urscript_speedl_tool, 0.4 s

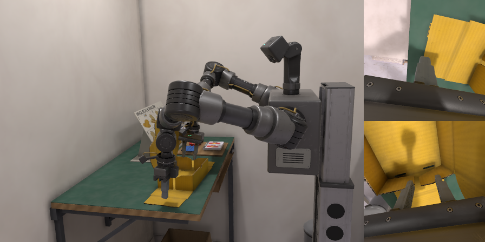R 15 476 1543, -14 99 6, -93 -15 33, 44. L -83 507 1171, -8 100 3, 34 0 94, 0. Base. Camera 553, -1 20 98, 100 4 0

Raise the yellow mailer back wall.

speedl(in_tool([0.000, 0.000, 0.000, 0.00, 0.00, 0.00]), a=5) # right
rq_move(148) # right
speedl(in_tool([0.000, -0.033, 0.047, 0.01, -0.14, 0.00]), a=5) # left
rq_move(255) # left
set_base([0.000, 0.000, 0.000])
